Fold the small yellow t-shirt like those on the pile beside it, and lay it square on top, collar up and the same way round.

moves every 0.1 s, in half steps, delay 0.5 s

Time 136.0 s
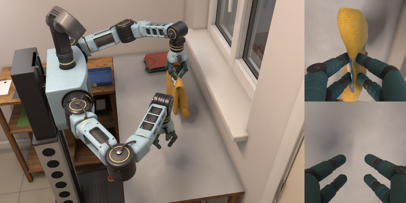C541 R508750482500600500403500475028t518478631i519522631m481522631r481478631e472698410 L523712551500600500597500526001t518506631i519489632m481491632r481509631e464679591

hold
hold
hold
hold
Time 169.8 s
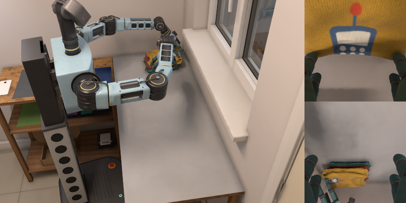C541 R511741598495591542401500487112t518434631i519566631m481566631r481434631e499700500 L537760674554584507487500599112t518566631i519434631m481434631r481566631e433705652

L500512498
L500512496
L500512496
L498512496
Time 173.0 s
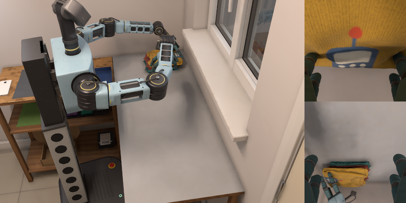C541 R511741598495591542401500487112t518434631i519566631m481566631r481434631e499700500 L535766674554584507487500599112t518566631i519434631m481434631r481566631e431708653

L490466496502498500500
L486454496e488474514
L482450496i500499500e482476514
L476450494500500502500e482478514
L470454494498500506500e482478512
L460456492498500508500e476480514
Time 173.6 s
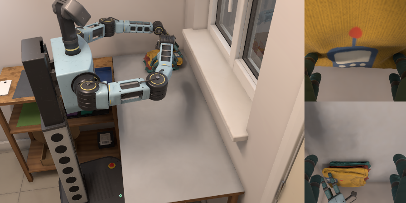C541 R511741598494591542401500487112t518434631i519566631m481566631r481434631e499700500 L534763673554584507487500599112t519566631i519435631m481434631r481566631e430707653

L452458492498500510500
L442458491500500510500
L434462489498500512500
L428464487498502512500
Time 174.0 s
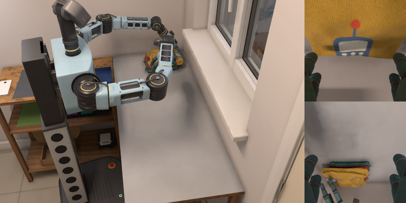C541 R511741598494591542401500487112t518434631i519566631m481566631r481434631e499700500 L530756673553585508486500599112t519566631i519434631m481434631r481566631e426702656

L426468487498502514500
L426472487498500514500
L426476487498500514500
L428480487498500514500
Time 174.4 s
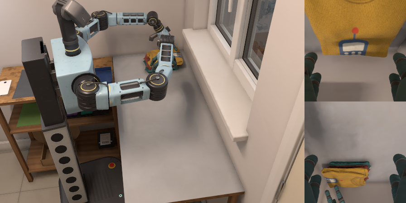C541 R511741598494591542401500487112t518434631i519566631m481566631r481434631e499701500 L522750672549587507486499599112t519566631i519434631m481434631r481566631e419699660

L428482487498500516500
L430482489498500516500
L430484489498500516500
L432486489498500514500
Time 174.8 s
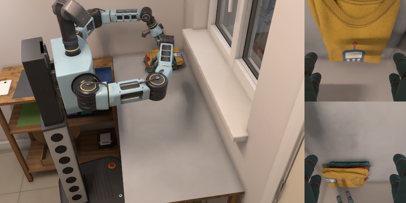C541 R511741598494591542401500487112t518434631i519566631m481566631r481434631e499701500 L508745670541591506486499599112t519566631i519434631m481434631r481566631e410697662

L434488489498500514500
L438488489498500514500
L442490489498500514500
L448492490498502512500
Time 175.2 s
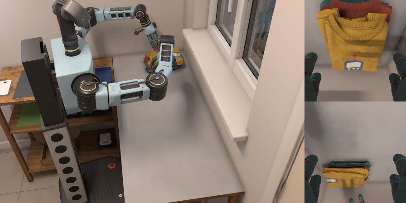C541 R511741598494591542401500487112t518434631i519566631m481566631r481434631e499701500 L498743669535594506486499599112t519566631i519434631m481434631r481566631e402696663

L452494492498502510500
L456496494498500508500
L462498494498500508500
L474498494
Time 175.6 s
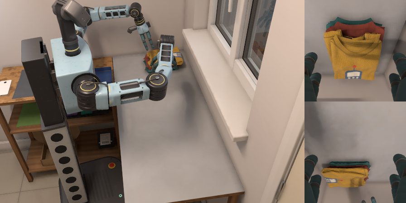C541 R511741598494591542401500487112t518434631i519566631m481566631r481434631e499701500 L486741667527596505486499599112t519566631i519434631m481434631r481566631e396696663

hold
L494498496500500502500
hold
hold
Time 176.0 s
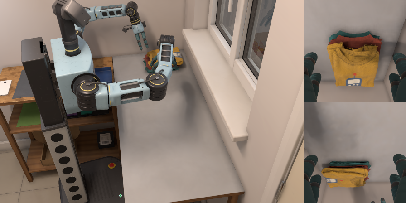C541 R511741598494591542401500487112t518434631i519566631m481566631r481434631e499701500 L480740666523597504487499599112t519566631i519434631m481434631r481566631e391695663

hold
hold
L500498498
hold
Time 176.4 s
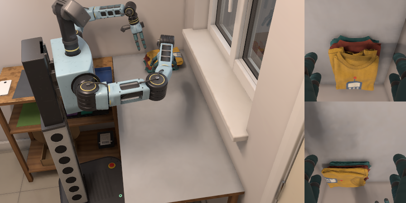C541 R511741598495591542401500487112t518434631i519566631m481566631r481434631e499701500 L478740666521598503487500599112t519566631i519434631m481434631r481566631e390695663

hold
L500498498
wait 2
L498502498502504498500t500488500i500512500m500513500r500488500
L498504498506510496500
L498506498508514494500t500489500i500511500m500512500r500488500
L498508496508518494500t500489500i500510500m500511500r500489500
L498510496510520494500t500489500i500511500m500511500r500489500
L498510496510522492500t500489500i500511500m500511500r500489500
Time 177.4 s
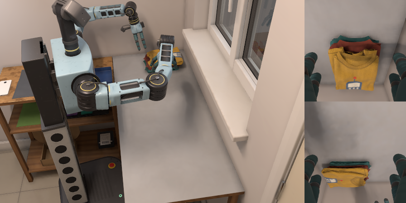C541 R511741598495591542401500487112t518434631i519566631m481566631r481434631e499701500 L478741666521598503488499599105t519560632i519439632m481440631r481561631e390695663

L498512496512522492500t500489500i500511500m500511500r500489500
L498512498512524490500t500489500i500511500m500511500r500489500
L498512498512526490500t500489500i500511500m500511500r500489500
L498514498512526490500t500495500i500511500m500511500r500489500
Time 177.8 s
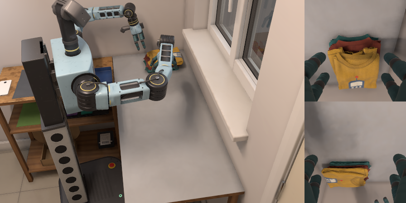C541 R511741598495591542401500487112t518434631i519566631m481566631r481434631e499701500 L478742666525597506498494600078t519546631i519452632m481454631r481547631e388696663

L498514498514528490500t500495500i500505500m500505500r500495500
L498516498514530490500t500496500i500505500m500504500r500495500
L498516498516530488500t500496499i500505499m500505499r500495499
L498518498516532488500t500491498i500514497m500515497r500486497
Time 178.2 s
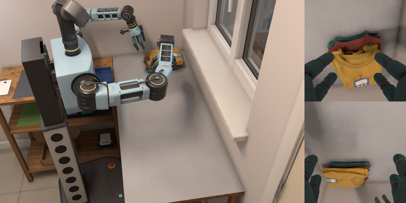C541 R511741598494591542401500487112t518434631i519566631m481566631r481434631e499701500 L478744666531595508510488599055t519534631i519463632m481464631r481536631e385696662

L498518496516532488500t500499500i500502500m500501500r500499500
L500518498516532488500
L500518498516534488500
L500518498516534488500
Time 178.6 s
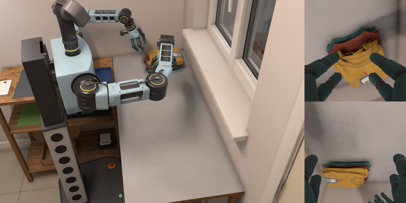C541 R511741598494591542401500487112t518434631i519566631m481566631r481434631e499701500 L479748666539592511528478593041t519528631i519471631m481472631r481528631e381696661

L498520498516534488500i500499500
L498522498516534488500
L500520498518534486500
Re498500502 L500520498520532486500e484506494
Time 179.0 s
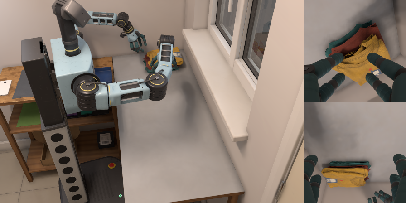C541 R511741598494591542401500487112t518434631i519566631m481566631r481434631e499701500 L479751666547588511543467584039t519527631i519473631m481473631r481527631e377696660

L500520498520530488500
L502520498522526488500
L502520498524524488500
L502520498524524488500
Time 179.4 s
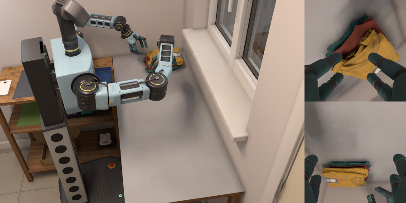C541 R511741598495591542401500487112t518434631i519566631m481566631r481434631e499701500 L479754666554584509555457572039t519527631i519472631m481472631r481528631e374696659

L504520498522522488500
L504520498522522488500
L504520498522520488500
L504518498520520488500
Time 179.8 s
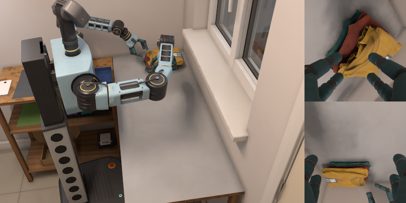C541 R511741598494591542401500487112t518434631i519566631m481566631r481434631e499701500 L480758666562578510562443554039t519527631i519472631m481472631r481528631e372696658

L504518498520520490500
L504516498518518490500
L504516498518516492500
L504514498518516492500
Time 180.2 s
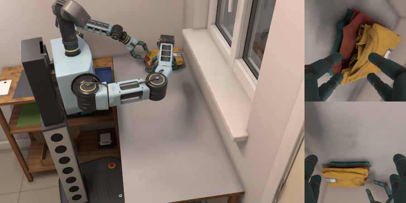C541 R511741598495591542401500487112t518434631i519566631m481566631r481434631e499701500 L481761667568573511564434540039t519527631i519472631m481472631r481528631e371696658

L504514498516514492500
L504512498514514492500
L504512498512512492500
L504510498512512494500
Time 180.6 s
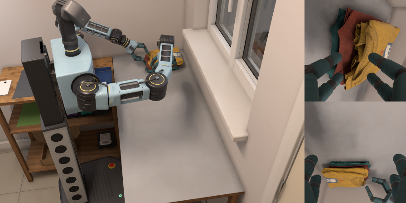C541 R511741598495591542401500487112t518434631i519566631m481566631r481434631e499701500 L482765667574567511563426523039t519527631i519472631m481472631r481528631e371697658

hold
L500502498
hold
hold
